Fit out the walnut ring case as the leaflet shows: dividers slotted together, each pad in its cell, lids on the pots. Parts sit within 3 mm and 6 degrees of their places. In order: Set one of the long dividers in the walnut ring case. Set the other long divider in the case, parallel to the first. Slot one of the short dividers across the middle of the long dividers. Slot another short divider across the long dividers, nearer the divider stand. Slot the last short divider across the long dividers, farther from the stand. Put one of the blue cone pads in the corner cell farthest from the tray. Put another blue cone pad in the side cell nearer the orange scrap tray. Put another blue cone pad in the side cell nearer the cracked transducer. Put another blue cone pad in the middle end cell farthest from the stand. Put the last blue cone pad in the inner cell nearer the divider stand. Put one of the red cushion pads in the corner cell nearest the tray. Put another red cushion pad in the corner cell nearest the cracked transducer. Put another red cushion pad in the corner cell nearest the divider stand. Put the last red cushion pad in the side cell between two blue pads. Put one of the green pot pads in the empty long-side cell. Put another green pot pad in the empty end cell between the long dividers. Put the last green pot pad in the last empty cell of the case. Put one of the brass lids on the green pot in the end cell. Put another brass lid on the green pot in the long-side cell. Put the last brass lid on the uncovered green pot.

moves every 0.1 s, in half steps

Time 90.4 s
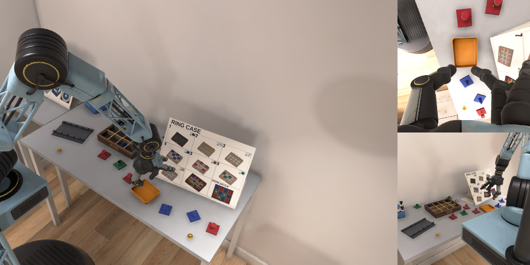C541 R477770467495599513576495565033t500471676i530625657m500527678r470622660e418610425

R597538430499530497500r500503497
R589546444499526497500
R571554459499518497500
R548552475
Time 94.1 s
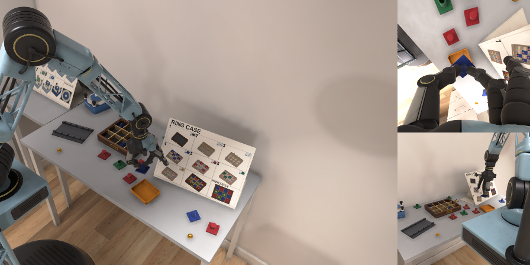C541 R467761487503600506592495539009t500483675i530595676m500515678r470598675e404603441

R444492606496510499500e477496556
R452496609494510498500e483502562
R457500612496510499500
R464506617496510499500
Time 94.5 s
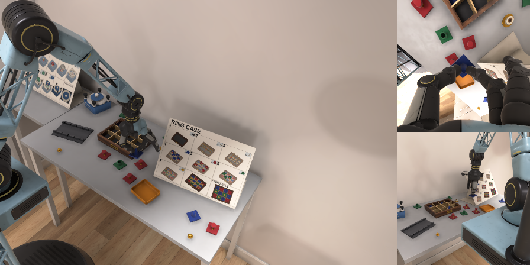C541 R458761508505600503594495532009t500483675i530595676m500515678r470594676e400603453

R470510618496510499500
R476518625496508499500
R484526627496508499500
R491538623496508499500
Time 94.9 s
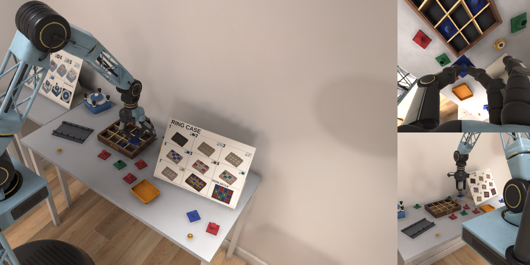C541 R453765533505600499596495527009t500483675i530595676m500515678r470594676e402609470

R498550615496508499500
R503560591498506499500
R506562563498504499500
R507550531501502498500
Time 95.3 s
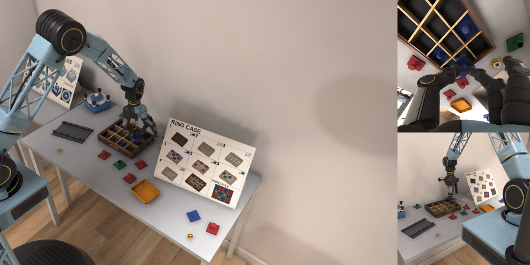C541 R454777550505600495597496523009t500483675i530595676m500515678r470594676e407620488

R503532511
R500514500
R501504498
hold
hold
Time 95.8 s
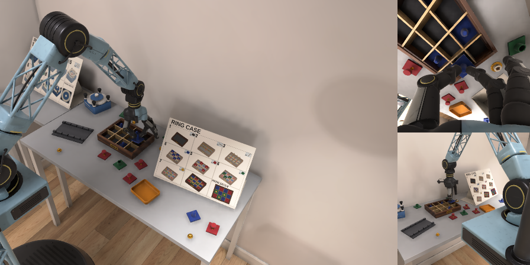C541 R454780551506600496597495523009t500483675i530595676m500515678r470594676e408623490

hold
R500512500500502500500
R501522503
R500522508502502501500
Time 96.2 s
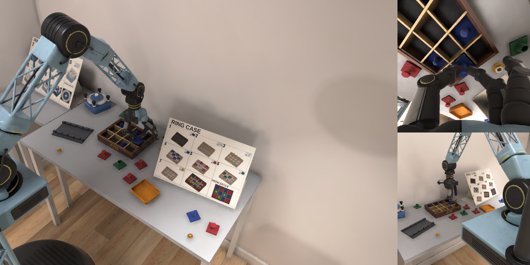C541 R454782551506600496597495522009t500483675i530595676m500515678r470594676e409624492

R498510512
R498506508506500500500
R500510500512500502500
R502514494516500503500
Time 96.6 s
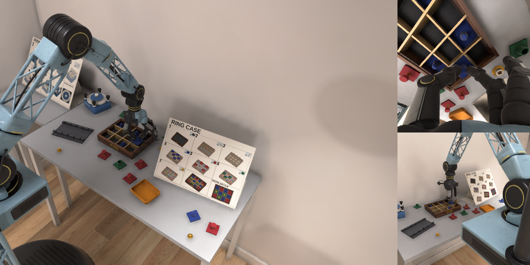C541 R454784552505600502598494521009t500483675i530595676m500515678r470594676e410625491

R502516492519500506500
R502522492517500505500
R503522490515500505500
R500518494510500501500
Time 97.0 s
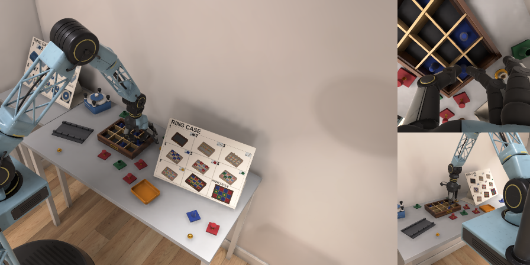C541 R455788551502599512598495521009t500483675i530595676m500515678r470594676e417626485

R499512496
R501504498502500501500
hold
hold
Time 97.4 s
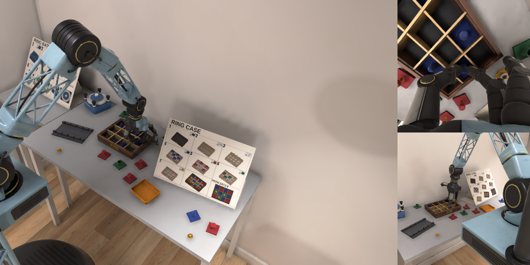C541 R455789550502599514598495521009t500483675i530595676m500515678r470594676e419626484

hold
R500502500t500506498m500490496
R500502500t500502499m500497499
Rt500499500m500501500
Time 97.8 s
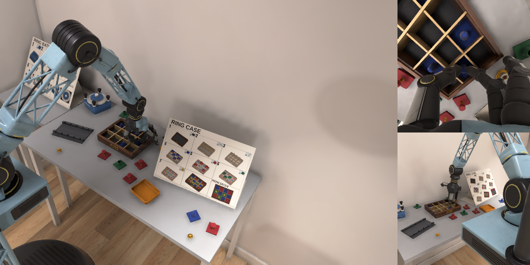C541 R455790550502599514598495521010t500483676i530595676m500516678r470594676e419626484

hold
Rt500499500
R500496500t500498500m500500499
R500490500t500497500i500502499m500501500r500502499
